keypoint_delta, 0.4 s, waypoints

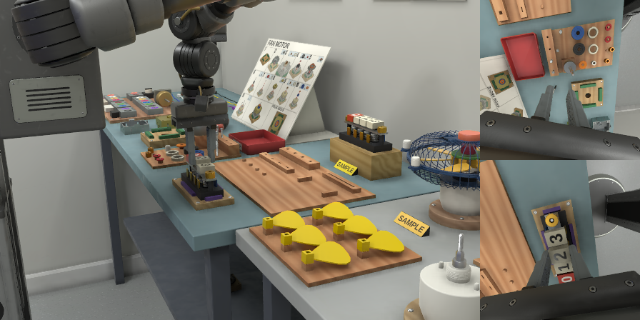R -93 337 1174, 0 100 0, -93 0 -36, 31. L -95 201 1569, 0 100 0, -100 0 1, 24. Base. Camera 1274, -1 28 96, 100 3 0

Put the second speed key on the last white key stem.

R500515500471500488530500511 L500500500 B500500500
